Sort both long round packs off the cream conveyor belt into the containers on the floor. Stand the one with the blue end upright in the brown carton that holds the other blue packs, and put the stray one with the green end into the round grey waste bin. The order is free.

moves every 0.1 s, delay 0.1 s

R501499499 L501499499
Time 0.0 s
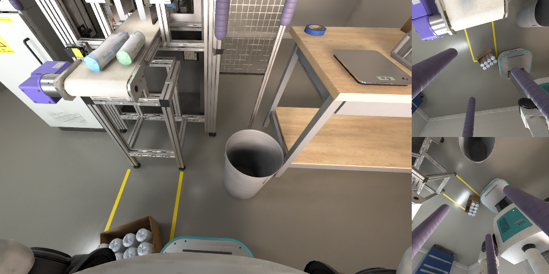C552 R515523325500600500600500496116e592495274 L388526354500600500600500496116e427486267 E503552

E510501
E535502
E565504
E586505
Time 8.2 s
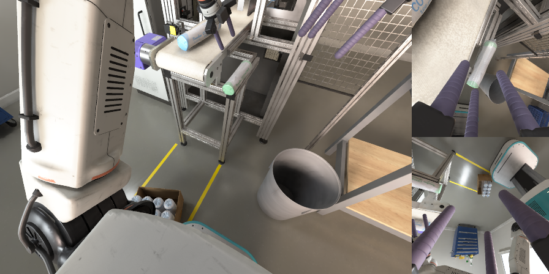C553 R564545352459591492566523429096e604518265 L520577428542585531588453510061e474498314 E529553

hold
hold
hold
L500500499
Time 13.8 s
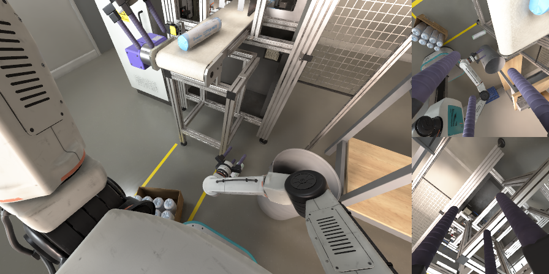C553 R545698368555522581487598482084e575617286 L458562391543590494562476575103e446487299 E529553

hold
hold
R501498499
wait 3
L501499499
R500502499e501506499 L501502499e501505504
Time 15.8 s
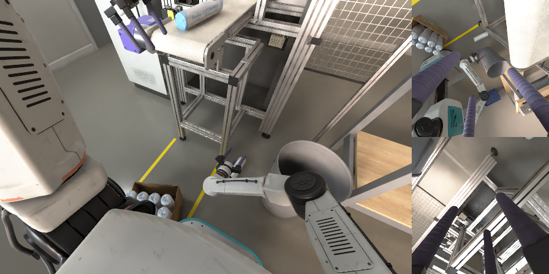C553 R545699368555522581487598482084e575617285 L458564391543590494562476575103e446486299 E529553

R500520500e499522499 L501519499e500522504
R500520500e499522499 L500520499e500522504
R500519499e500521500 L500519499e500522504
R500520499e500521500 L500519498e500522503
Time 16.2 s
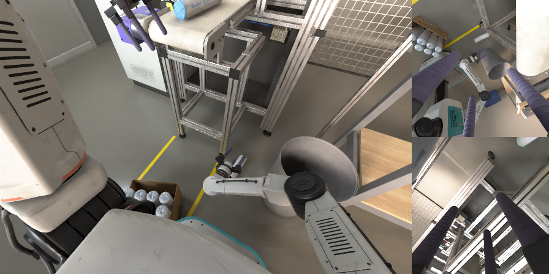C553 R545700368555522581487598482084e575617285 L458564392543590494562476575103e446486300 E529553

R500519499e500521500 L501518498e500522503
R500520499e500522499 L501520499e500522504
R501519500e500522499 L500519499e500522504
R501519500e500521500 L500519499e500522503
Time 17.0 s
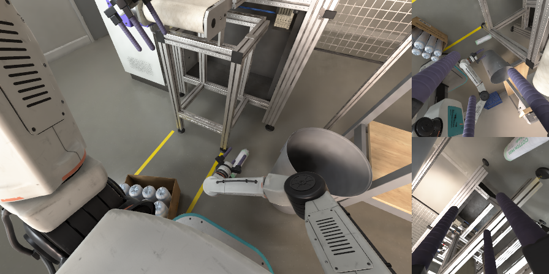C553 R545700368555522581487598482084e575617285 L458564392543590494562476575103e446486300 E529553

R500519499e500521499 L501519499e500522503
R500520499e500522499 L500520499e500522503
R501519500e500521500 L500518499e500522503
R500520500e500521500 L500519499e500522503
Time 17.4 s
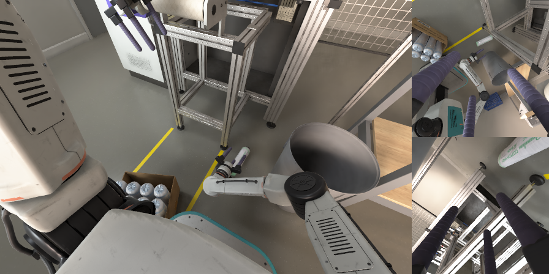C553 R545699368555522581487598482084e575617286 L458564392543590494562476575103e446486300 E529553

R500520499e500522499 L501520499e500522503
R500520499e500522499 L500520499e500522503
R500519500e500521500 L500519499e500522503
R500520500e499522499 L500520499e500522503
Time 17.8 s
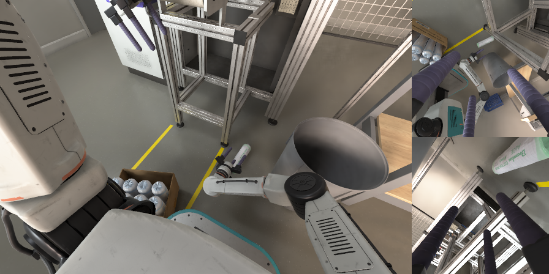C553 R545700368555522581487598482084e575617286 L458564392543590494562476575103e446486300 E529553

R500519500e500521499 L501519498e500521503
R500519499e500521499 L501518498e500521503
R500518499e500520500 L500518499e500521503
R500519500e500521500 L500519499e500521503
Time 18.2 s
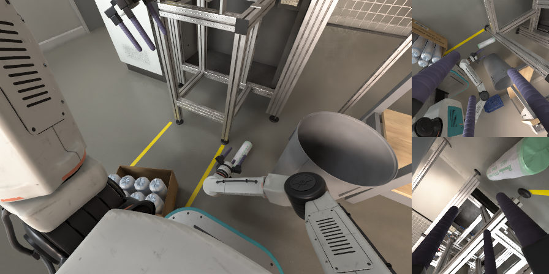C553 R545700368555522581487598482084e575617286 L458564392543590494562476575103e446486300 E529553

R500518500e500521500 L500518499e500522503
R500519500e500521500 L500518499e500522503
R500518500e501520500 L500517499e500522503
R500515500e502519501 L501515499e499522502
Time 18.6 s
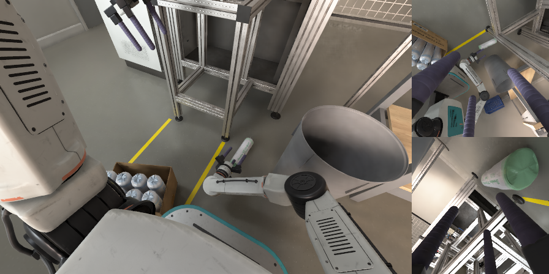C553 R545699368555522581487598482084e575617286 L458564392543590494562476575103e446486300 E529553

R500512500e502515501 L501512499e499519502
R501508500e501511500 L500509499e500513503
R500505500e500507499 L500505499e500507503
hold
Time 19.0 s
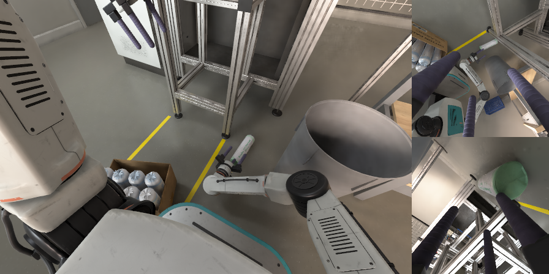C553 R545697368555522581487598482084e576616286 L458562392543590494562476575103e446487299 E529553

hold
hold
R502502499
R504504499
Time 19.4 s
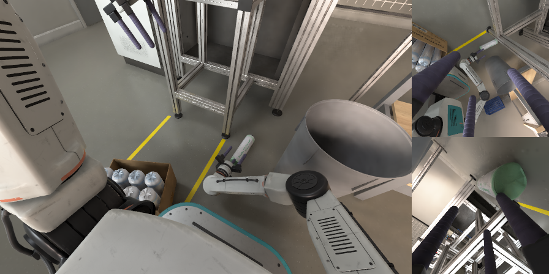C553 R545698368555522581487598482084e575617286 L458562392543590494562476575103e446487300 E529553

R506509502
R508514506
R509520510
R510524513
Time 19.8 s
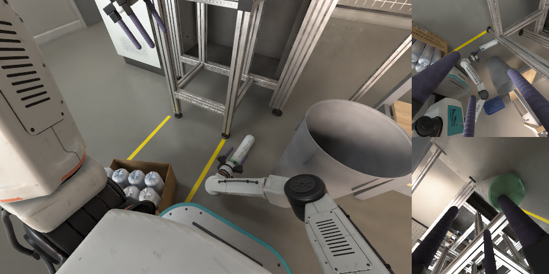C553 R548703370555522581487598482084e575620285 L458562392543590494562476575103e446487300 E529553

R510523512
R508519511
R505513509
R503508505
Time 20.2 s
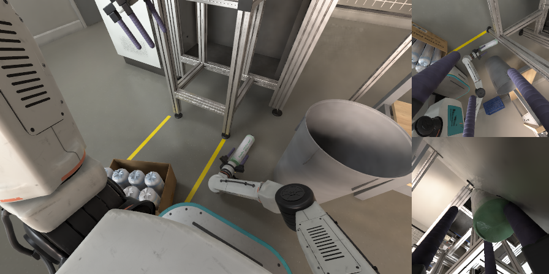C553 R552713375555522581488598482084e570627280 L458562392543590494562476575103e446487299 E529553

R502503502
R500501500
hold
hold
hold
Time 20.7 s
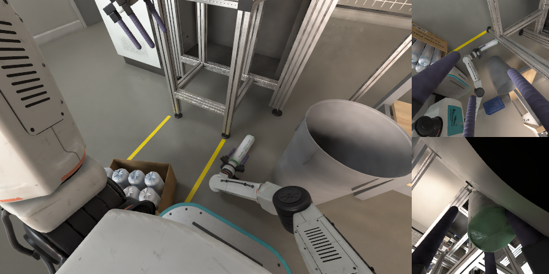C553 R553715376555522581487598482084e568629279 L458562392543590494562476575103e446487299 E529553

hold
R500499501
hold
R499499500
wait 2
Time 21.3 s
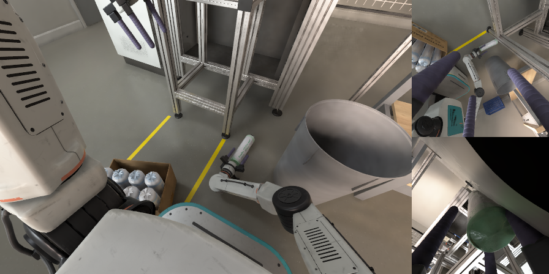C553 R553715377555522581487598482084e568629279 L458562392543590494562476575103e446487299 E529553

hold
R500499500500500500460
R500498500500500500460
R500498500500500500460
R500499500500500500478
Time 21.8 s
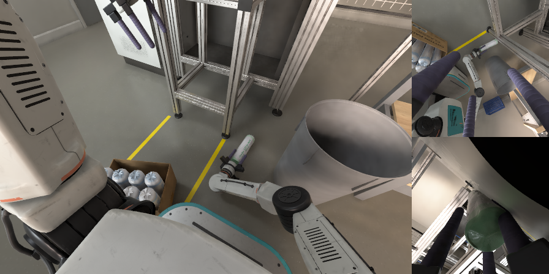C553 R553714377555522581487597482050e568629279 L458562392543590494562476575103e446487299 E529553

hold
R500499500
hold
hold
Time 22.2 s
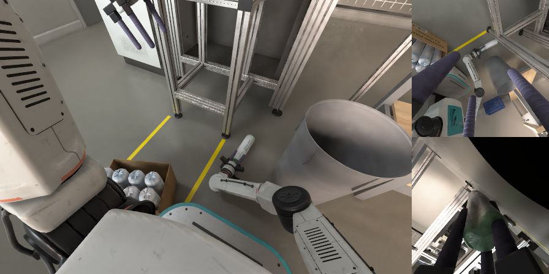C553 R553715377555522581487597482043e568629279 L458562392543590494562476575103e446487299 E529553

hold
hold
hold
hold
R501495499
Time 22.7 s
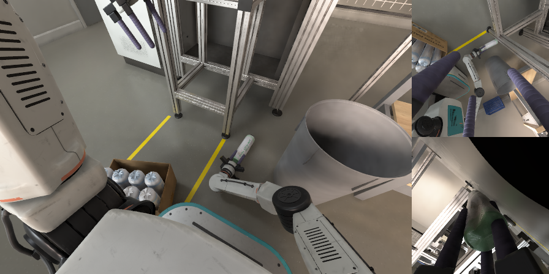C553 R553714377555522581487597482042e568629279 L458562392543590494562476575103e446487299 E529553

R503489498
R505482498
R506475499
R507466499500498500500e529476509
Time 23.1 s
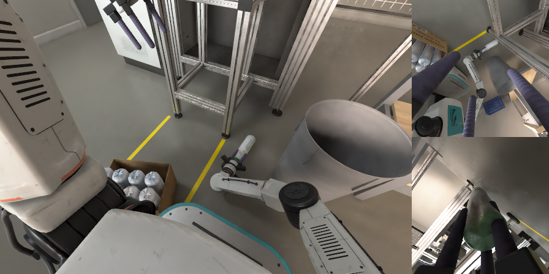C553 R554709376554523581487597481042e572626281 L458562392543590494562476575103e446487299 E529553

R509459499499497500500
R510453500498495500500
R510449501497494500500
R510447502496492500500
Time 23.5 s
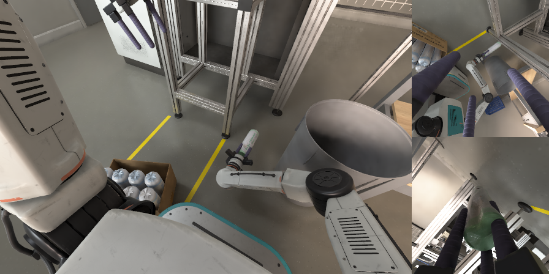C553 R558691375549525583488597478042e587611286 L458562392543590494562476575103e446487299 E529553

R509446502495490500500e542456495
R509446502495490500500e540458490
R509446502494491500500e538457486
R510446501494493501500e533460484
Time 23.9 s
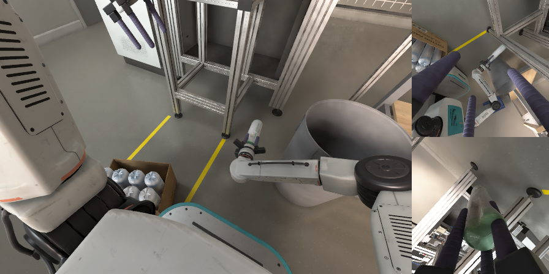C553 R562668376537532587492595468042e605591284 L458562392543590494562476575103e445487299 E529553

R510447499493495502500
R511447499492496502500
R511447498492498502500
R512447497491500503500
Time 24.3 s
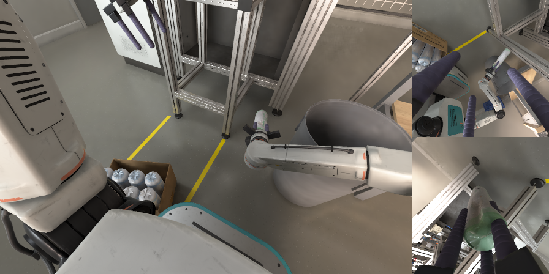C553 R566645376530543585492590457042e619572276 L458562392543590494562476575103e445487300 E529553

R512447497490500503500e515466480
R513447496490501503500e513470480
R513448496491501503500
R512448496491501503500
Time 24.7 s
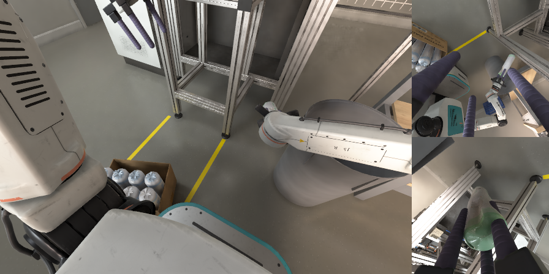C553 R571622374528556578488582445042e626557268 L458562392543590494562476575103e445487300 E529553

R512448496490502503500
R513448495490502503500
R513448495490501503500e500477487
R513447495490501503500
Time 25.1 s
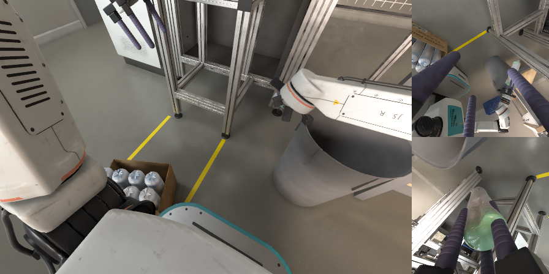C553 R577600372527568568484573434042e627543260 L458562392543590494562476575103e445487300 E529553

R513448495490502504500
R512448495490502503500
R513449494490501503500
R516453491490501503500
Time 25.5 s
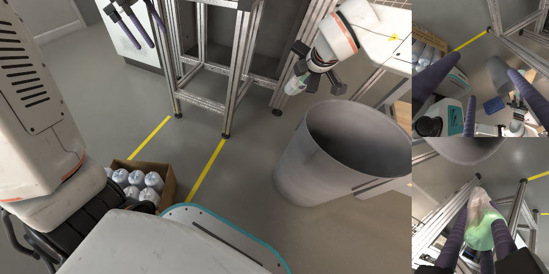C553 R582577370525579556479561424042e625532255 L458562392543590494562476575103e445487300 E529553

R521459488490502502500
R526468484489503502500
R531476480488503502500
R537485476487504501500
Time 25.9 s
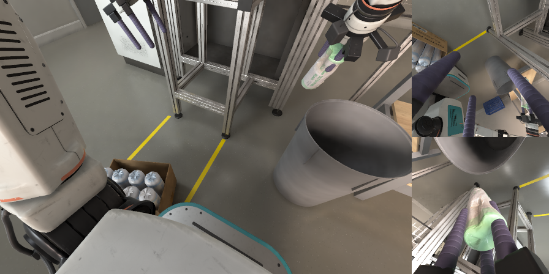C553 R592561364523588542475547415042e622523252 L458562392543590494562476575103e445487300 E529553

R542492472486504500500e500493492
R545497469485504500500
R547500467485505500500
R544500469486505500500
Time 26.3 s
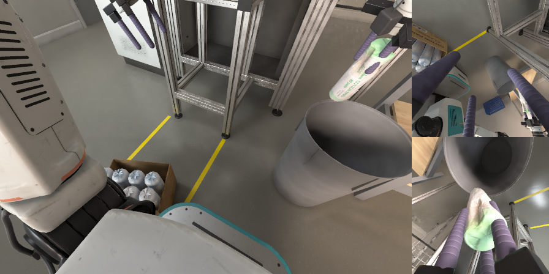C553 R611558352523595521469528409042e622519247 L458562392543590494562476575103e445487300 E529553

R540500471487504500500
R533500476490503499500
R527500481492503499500
R519500487494502499500
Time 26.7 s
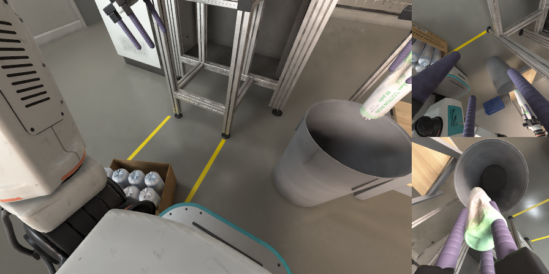C553 R626558341524597504465512407042e621516243 L458562392543590494562476575103e445487300 E529553

R512500491496501499500
R506500495
R502499498499500500500
hold
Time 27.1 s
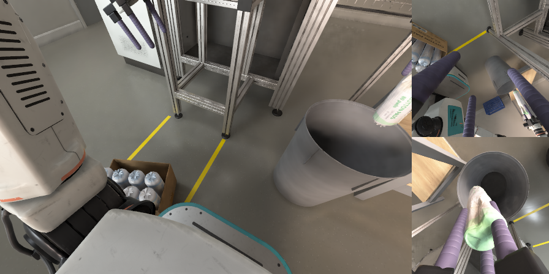C553 R631559338524597498463508407042e621515243 L458562392543590494562476575103e445487300 E529553

hold
hold
hold
R500500499
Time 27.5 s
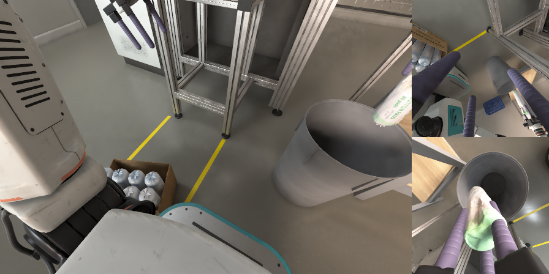C553 R631559338524597498463507407042e621515243 L458562392543590494562476575103e445487300 E529553

hold
hold
hold
hold
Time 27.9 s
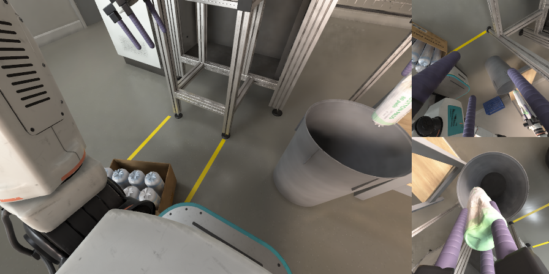C553 R631559338524597498463507407042e621515243 L458562392543590494562476575103e445487300 E529553

hold
hold
hold
hold
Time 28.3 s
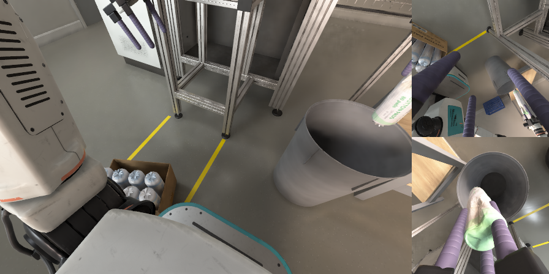C553 R631559338524597498463507407042e621515243 L458562392543590494562476575103e445487300 E529553

hold
hold
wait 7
R500496499e500498502 L500495499e501498503
R500490499e500493502 L500490499e501493503
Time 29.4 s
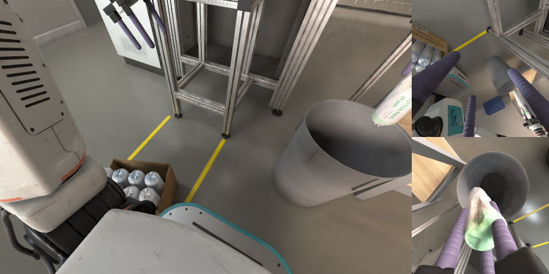C553 R631559338524597498463507407042e621515243 L458562392543590494562476575103e445487300 E529553

R500484499e500487502 L500484499e500487503
R500480499e500483502 L500480499e500483503
R500476499e498480502 L500476500e500481503
R500475499e498479503 L500475499e500481502
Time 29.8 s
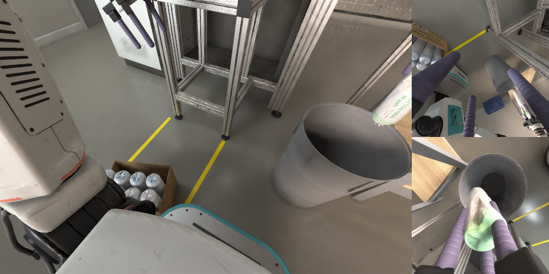C553 R631558338524597498463507407042e621515243 L458562392543590494562476575103e445487299 E529553

R500477499e499480502 L500477499e500481502
R500478499e499480502 L500477499e500481503
R500480499e500481502 L500480499e501481503
R500479499e500481502 L500480499e501481503
